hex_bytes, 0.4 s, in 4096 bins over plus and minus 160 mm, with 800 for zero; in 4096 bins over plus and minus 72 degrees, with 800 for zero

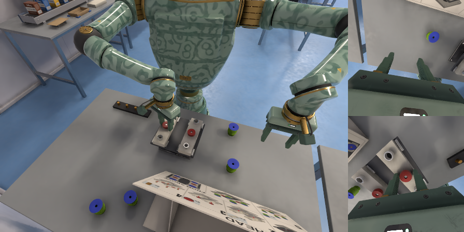R -45 550 430, 0 100 -1, -72 0 70, 38. L 314 488 309, 0 100 -1, -93 1 36, 62. Base. Camera 655, -2 76 65, 100 3 0

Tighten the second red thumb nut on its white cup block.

8008018058027F8320A888008008008008008006ED800800800
